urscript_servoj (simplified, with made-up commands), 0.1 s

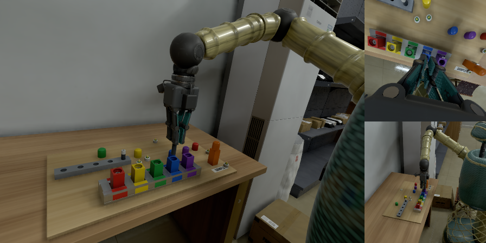R joints 119 17 71 118 -69 -70 -80, 530 119 153, 1 0 -100, -11 -99 0, 7. Torso joints 504. Camera 162 448 355, 69 -65 -30, -65 -75 13
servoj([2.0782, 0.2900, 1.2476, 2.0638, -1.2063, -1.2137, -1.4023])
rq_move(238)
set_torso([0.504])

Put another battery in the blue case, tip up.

servoj([2.0739, 0.2882, 1.2390, 2.0699, -1.2123, -1.2064, -1.3968])
rq_move(255)
